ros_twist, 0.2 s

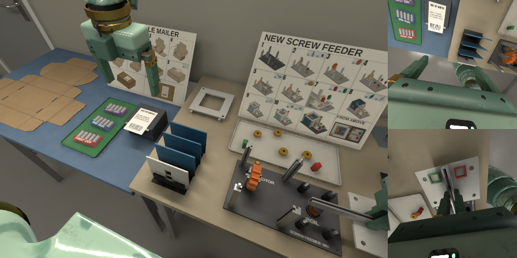R 391 -286 939, 0 -1 -100, -100 -4 0, 11. L 394 293 1134, 0 0 -100, 0 -100 0, 110. Base. Camera 132 30 1384, 59 26 -76, 39 -92 0

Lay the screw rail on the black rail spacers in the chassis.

right_twist: {linear: {x: 0.022, y: 0.237, z: 0.029}, angular: {x: -0.03, y: -0.04, z: -0.08}}
right_gripper: {position: 0.000}
left_twist: {linear: {x: 0.000, y: 0.000, z: 0.000}, angular: {x: 0.00, y: 0.00, z: 0.00}}
left_gripper: {position: 0.110}
cmd_vel: {linear: {x: 0.000, y: 0.000}, angular: {z: 0.00}}
